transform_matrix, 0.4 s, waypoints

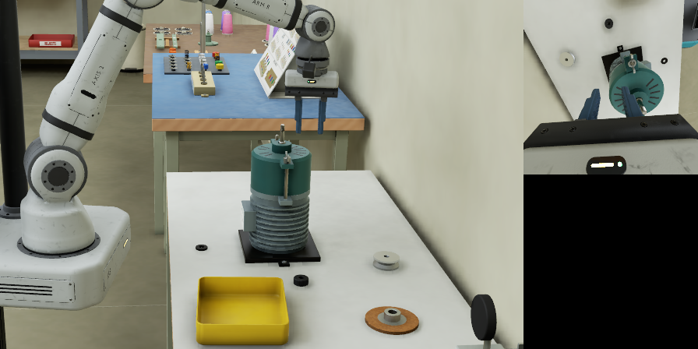R 558 205 1024, 0 1 -100, -100 -2 0, 36. Base. Camera 558 -1609 1531, -5 95 -32, 100 7 3
matrix: 0.018 -1.000 0.003 0.558 -1.000 -0.018 0.007 0.205 -0.007 -0.003 -1.000 1.024; gripper: 0.036
base: 0.000 0.000 0.000

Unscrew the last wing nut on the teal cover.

matrix: -0.380 -0.925 0.001 0.513 -0.925 0.380 -0.002 0.168 0.001 -0.002 -1.000 0.986
